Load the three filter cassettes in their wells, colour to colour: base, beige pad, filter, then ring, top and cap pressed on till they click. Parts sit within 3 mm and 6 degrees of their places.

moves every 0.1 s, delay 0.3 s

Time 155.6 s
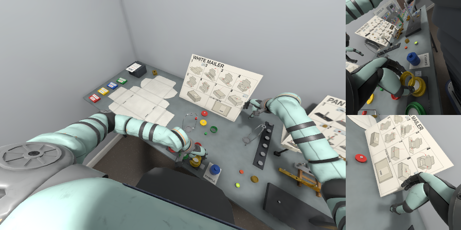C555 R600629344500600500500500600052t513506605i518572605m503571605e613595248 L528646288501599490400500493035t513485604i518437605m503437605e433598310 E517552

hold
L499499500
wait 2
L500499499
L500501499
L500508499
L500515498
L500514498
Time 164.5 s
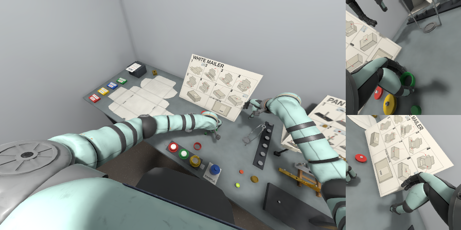C555 R600629344500600500500500600052t513506605i518572605m503571605e613595248 L562661335500600500422500438036t513486604i518437605m503438605e473598305 E517552

L489474493499503499500
L481469487498505499500e472497514
L472473480498506499500t501479495i500514497m501508498e464499512
L465480473498506499500t501478495e459503507
L461487470498506499500
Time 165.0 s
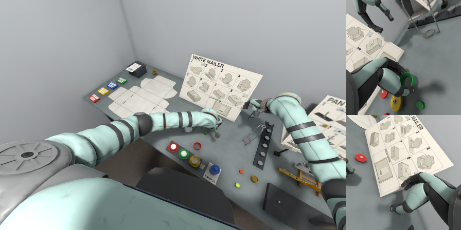C555 R600629344500600500500500600052t513506605i518572605m503571605e612595248 L559652333501600499420500440035t513486604i517438605m503438605e468598307 E517552

L459493469498507500500
L459497469497507500500
L459499469497506499500
L459500468497506499500
L460501469498506500500
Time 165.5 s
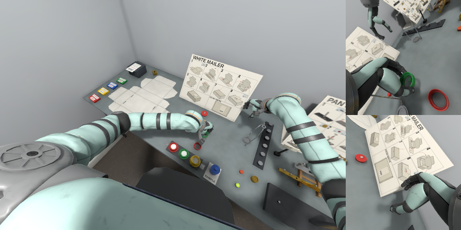C555 R600629344500600500500500600052t513506605i518572605m503571605e613595248 L540644318503600496413501450035t512486604i518438605m503438605e447600310 E517552

L463502472498506500500
L468502475498505499500
L476504481498504500500
L484504487498503500500
L492502493
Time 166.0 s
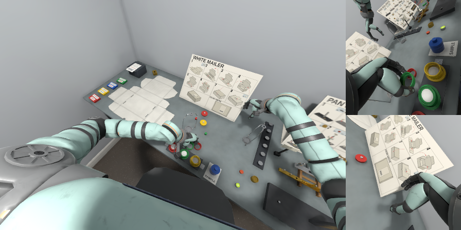C555 R601629344500600500500500600052t513506605i518572605m503571605e613595248 L520645303504600493408501460035t512486604i518438605m503438605e424601305 E517552

hold
hold
hold
L500508499
L501516499
L501515499
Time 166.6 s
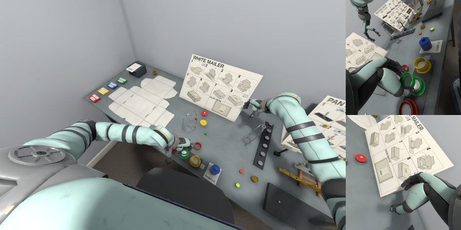C555 R600629344500600500500500600052t513506605i518572605m503571605e613595248 L514646298504599490407500463035t512486604i518438605m503438605e417600301 E517552

L501510499
L500506499
L499503499
L499500501501500500500t503478495
L499500502502500501500
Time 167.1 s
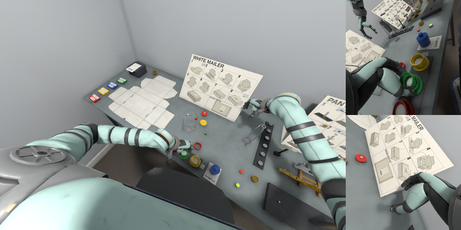C555 R601629344500600500500500600052t513506605i518572605m503571605e613595248 L514653298504599490407500463035t512486604i518438605m503438605e417603299 E517552

L499501500504500502500
L500501498505500502500
L500501497505500502500
L500501498505500501500
L500500499503500501500
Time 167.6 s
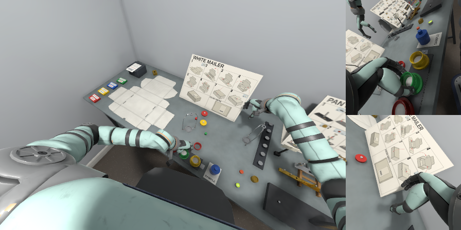C555 R601629344500600500500500600052t513506605i518572605m503571605e613595248 L514654299503600494407500463035t513486604i518438605m503438605e418603298 E517552

hold
hold
L499501499t501472492i498518495m501510497
L499503499t504456481i498529489m501516495
L499505499t506448470i499536483m501520492
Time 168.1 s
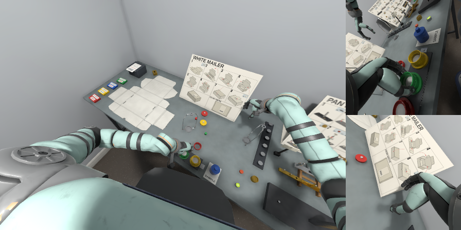C555 R601629344500600500500500600052t513506605i518572605m503571605e613595249 L514655298500600500407500463035t514486604i518438605m503438605e419605297 E517552

L499506499
L499508499t507447468i496536482m501522491
L499510500
L499511500
L499512501
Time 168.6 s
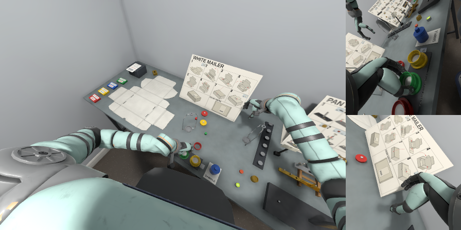C555 R601629344500600500501500600052t513506605i518572605m503571605e613595249 L515656298501600500407501463033t512485604i519439605m503438605e419606297 E517552

L498512501
hold
hold
L498503501t504468490i499519494m500511497e500498502
L498497501t500499500i500500501m500501500
L498496501t500501500i500499500m500499500
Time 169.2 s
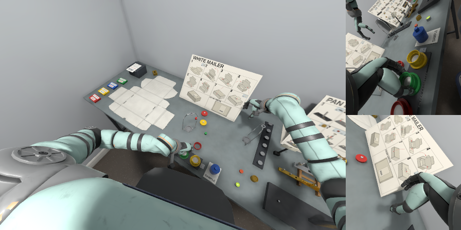C555 R601629345500600500500500600052t513506605i518572605m503571605e613595250 L515656299501600500407501463033t511486604i518441604m504439604e420606298 E517552

Lt499501500i499499500m500499500
Lt499501499i499499499m500498499
Lt500501500i500498500m500498500
Lt501507499i500491500m500491500
Lt501505500i499489500
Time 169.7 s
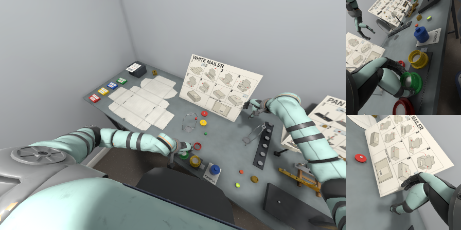C555 R600629344500600500500500600052t513506605i518572605m503571605e613595248 L514655298500600500407500463039t511489605i519438605m504437605e419605297 E517552

Lt501502500i499492500m500495500
L500498499t501501500i499495500m500497500
L500491499i500500501m500499500
L501483500i500501500
L509480504
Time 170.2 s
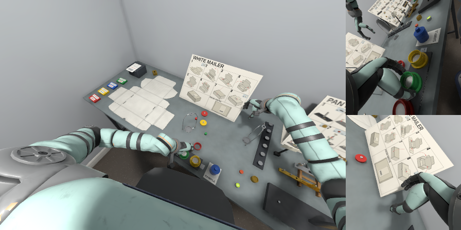C555 R601629344500600500500500600052t513506605i518572605m503571605e613595248 L514655298500600500407500463053t512494604i518427605m504429605e419605297 E517552

L519480510t500500501i500501500
L527487515
L532495517t500499500
L531502516
L525507513
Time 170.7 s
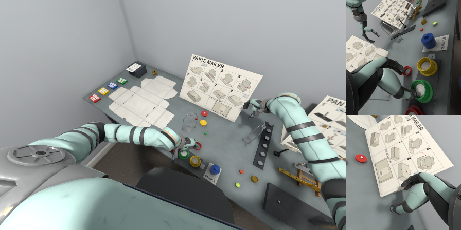C555 R601629344500600500501500600052t513506605i518572605m503571605e613595249 L520647301500600500407500463054t513494604i518428605m504428605e424603302 E517552

L516510508
L507510503
L502506501
hold
L499499499
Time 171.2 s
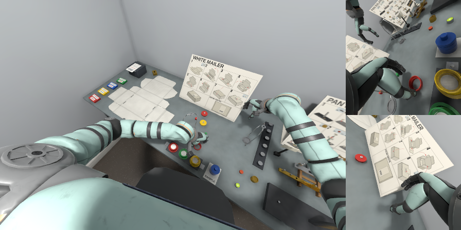C555 R600629344500600500501500600052t513506605i518572605m503571605e613595248 L533650308500600500407500463053t513493604i518428605m504428605e437604306 E517552

hold
L499500499
L499508499
L499517499
L499517499
L499513499
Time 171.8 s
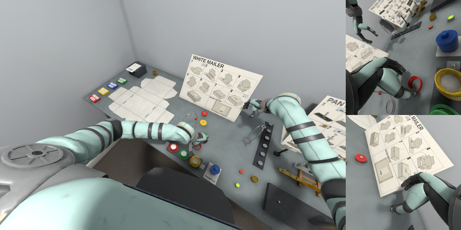C555 R600629344500600500500500600052t513506605i518572605m503571605e613595248 L534652309500600500407500463053t513493604i518428605m504428605e438604305 E517552

L499509500
L499505500
L499502499
hold
hold
